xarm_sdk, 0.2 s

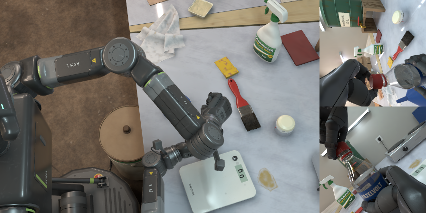R 576 114 112, 55 83 -9, 83 -53 17, 53, tips 20 18 124, 20 87 125, 4 84 125, -12 83 122, -28 84 110. L 569 113 242, -29 69 -67, -92 -39 0, 0, tips 14 -39 120, 17 -54 121, 6 -45 63, -10 -43 56, -22 -41 51. Camera 427 -381 1231, 0 46 -89, 99 -13 -7
right.set_servo_cartesian([576.0, 113.5, 112.1, 117.2, -79.1, 119.5])
right.set_gripper_position(466)
right.move_thumb(19.6, 18.2, 124.3)
right.move_index(19.8, 87.2, 124.5)
right.move_middle(4.3, 84.4, 125.2)
right.move_ring(-12.3, 82.7, 122.1)
right.move_little(-27.6, 83.8, 109.5)
left.set_servo_cartesian([568.7, 113.4, 242.5, 180.0, 48.2, -67.0])
left.set_gripper_position(0)
left.move_thumb(14.3, -39.4, 120.3)
left.move_index(17.4, -53.6, 121.0)
left.move_middle(6.4, -44.6, 63.1)
left.move_ring(-9.9, -43.0, 55.8)
left.move_little(-21.7, -41.4, 51.3)

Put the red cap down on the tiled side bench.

right.set_servo_cartesian([573.9, 116.9, 112.1, 116.4, -78.4, 117.9])
right.set_gripper_position(337)
right.move_thumb(15.7, 52.5, 113.4)
right.move_index(20.5, 66.5, 123.1)
right.move_middle(4.9, 72.8, 123.3)
right.move_ring(-11.6, 76.5, 121.2)
right.move_little(-27.5, 82.7, 108.9)
left.set_servo_cartesian([570.0, 111.3, 243.6, 179.8, 48.3, -51.2])
left.set_gripper_position(4)
left.move_thumb(20.0, -64.1, 107.6)
left.move_index(21.6, -30.8, 109.5)
left.move_ring(-10.0, -43.4, 55.5)
left.move_little(-21.0, -40.6, 52.1)
